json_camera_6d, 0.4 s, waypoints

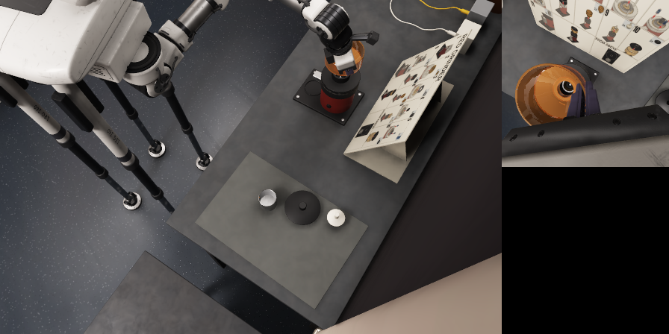R 279 -279 1236, 38 32 87, 13 91 -39, 4. Base. Camera 1324, -8 -38 -92
{"arm": {"position": [0.279, -0.279, 1.236], "rotation": [0.916, -0.258, -0.308, 0.127, 0.913, -0.387], "gripper": 0.004}, "base": [0.000, 0.000, 0.000]}

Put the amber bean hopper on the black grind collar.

{"arm": {"position": [0.280, -0.275, 1.251], "rotation": [0.916, -0.257, -0.308, 0.127, 0.914, -0.386], "gripper": 0.000}, "base": [0.000, 0.000, 0.000]}
